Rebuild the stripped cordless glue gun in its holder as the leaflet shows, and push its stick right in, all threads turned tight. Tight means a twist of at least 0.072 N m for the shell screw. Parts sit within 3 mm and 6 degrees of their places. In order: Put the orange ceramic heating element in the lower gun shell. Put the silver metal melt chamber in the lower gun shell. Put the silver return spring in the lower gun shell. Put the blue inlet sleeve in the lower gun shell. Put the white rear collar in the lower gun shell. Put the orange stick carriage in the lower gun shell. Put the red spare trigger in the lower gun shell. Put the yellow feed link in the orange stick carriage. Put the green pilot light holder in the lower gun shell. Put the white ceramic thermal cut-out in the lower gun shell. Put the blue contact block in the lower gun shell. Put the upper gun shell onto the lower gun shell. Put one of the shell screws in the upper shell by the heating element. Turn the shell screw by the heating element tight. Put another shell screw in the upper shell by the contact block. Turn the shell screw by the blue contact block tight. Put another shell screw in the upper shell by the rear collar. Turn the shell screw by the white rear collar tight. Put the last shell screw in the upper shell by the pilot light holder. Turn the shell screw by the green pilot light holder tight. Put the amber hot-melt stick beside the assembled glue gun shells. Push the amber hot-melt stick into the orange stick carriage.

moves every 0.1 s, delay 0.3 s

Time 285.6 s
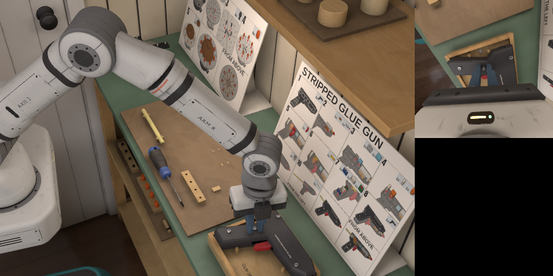C544 R527744429500600500586500551013e451633443

R500500500500440500500
R500499500500441500500
R500500500500441500500
R500500500500440500500
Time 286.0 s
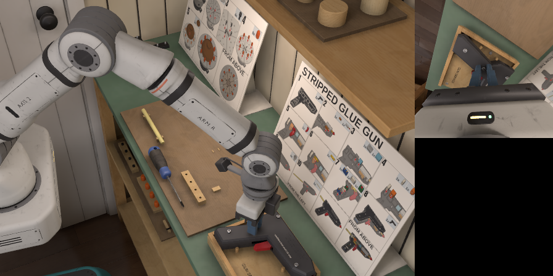C544 R527744429500600500529500596013e451633443

R500500500500440500500
R500500500500441500500
R500500500500441500500
R500500500500440500500
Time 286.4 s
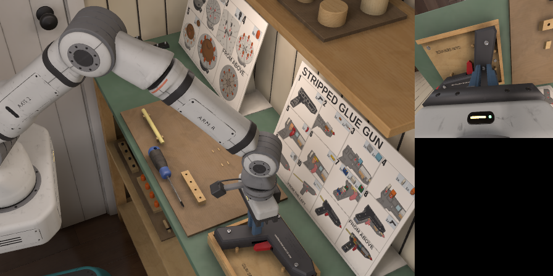C544 R527744429500600500440500580013e451633443

R500499500500440500500
R499499500500440500500
R500499500500440500500
R500500500500440500500
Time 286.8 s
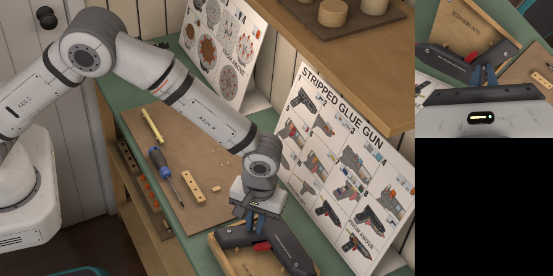C544 R527744429500600500401500510013e451633443

R500500500500441500500
R499500500500441500500
R500500500500453500500
R500500500501475500500
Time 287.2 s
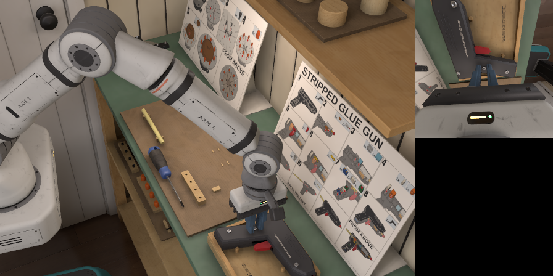C544 R527744429500600500419500441013e451633443

hold
R500500499500499500500
hold
R500500500
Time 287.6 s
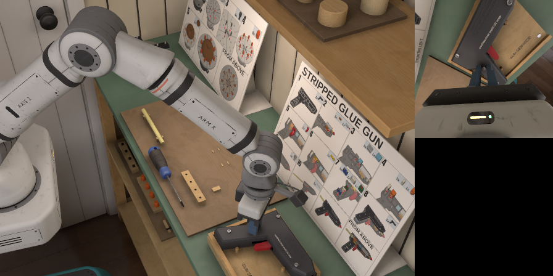C544 R527744429500600500460500408013e451633443

hold
hold
R499499500500500499487
hold
hold
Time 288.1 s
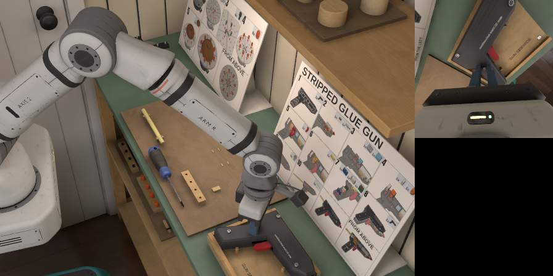C544 R527744429500600500460500408013e451633443

hold
hold
hold
R501500500500513500500
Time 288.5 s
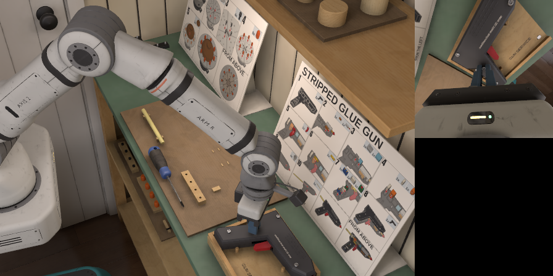C544 R526744429500600500461500408007e451632443

R501500500500535500500
R500500500500552500500
R500500500500558500500
R500500500500559500500
R500500500500560500500
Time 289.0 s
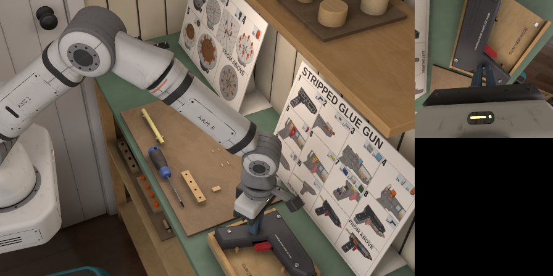C544 R527744429500600500427500431007e451633443

R500500500500560500500
R499500500501560500500
R499500500501560500500
R499500500500560500500
